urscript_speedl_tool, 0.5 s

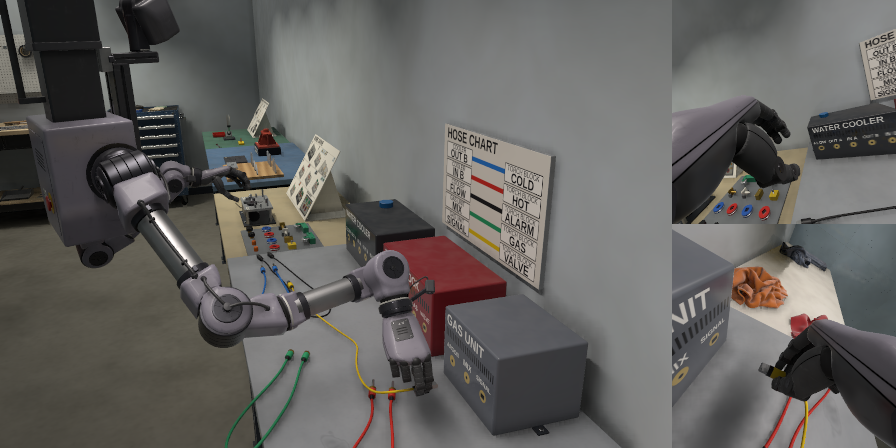R 140 630 899, 13 99 5, 15 3 -99, 9, tips 15 34 125, 21 59 125, 5 57 125, -12 43 55, -28 40 51. L -321 467 1730, 68 73 4, -60 58 -55, 41, tips 15 -19 124, 23 -75 125, 5 -74 125, -13 -75 122, -34 -75 109. Base. Camera 726, -1 32 95, 100 3 0

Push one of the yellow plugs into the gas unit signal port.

speedl(in_tool([0.000, 0.000, 0.000, 0.00, 0.00, 0.00]), a=5) # right
rq_move(255) # right
set_thumb([0.000, 0.000, 0.000]) # right
set_index([0.000, 0.000, 0.000]) # right
set_middle([0.000, 0.000, 0.000]) # right
set_ring([0.000, 0.000, 0.000]) # right
set_little([0.000, 0.000, 0.000]) # right
speedl(in_tool([0.000, 0.000, 0.000, 0.00, 0.00, 0.00]), a=5) # left
rq_move(146) # left
set_thumb([0.000, 0.000, 0.000]) # left
set_index([0.000, 0.000, 0.000]) # left
set_middle([0.000, 0.000, 0.000]) # left
set_ring([0.000, 0.000, 0.000]) # left
set_little([0.000, 0.000, 0.000]) # left
set_base([-0.018, -0.063, 0.017])
